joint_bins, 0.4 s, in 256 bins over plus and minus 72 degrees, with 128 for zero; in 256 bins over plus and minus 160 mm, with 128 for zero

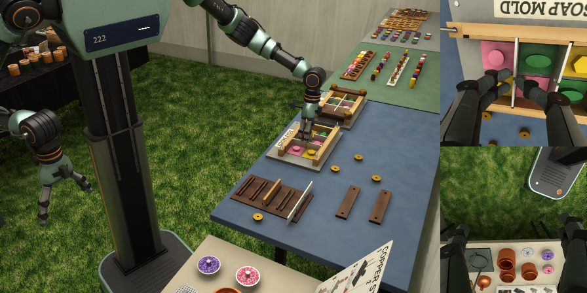R joints -28 33 132 29 -98 -91, 270 -309 192, 0 0 -100, -38 92 0, 126, tips 0 -75 146, 12 74 147, -12 74 147. L joints -7 48 62 62 -66 -94, 336 579 67, 4 -11 -99, -36 93 -12, 6, tips 0 11 146, 12 -12 147, -12 -12 147. Torso joints 931. Base. Camera 1168 -459 881, -67 50 -55, 62 79 -4

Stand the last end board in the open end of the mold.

128 128 128 128 128 128 255 128 128 128 128 128 128 128 128 128 131 118 146 109 114 112 48 128 131 128 128 126 128 128 126 128 128 128 128 128
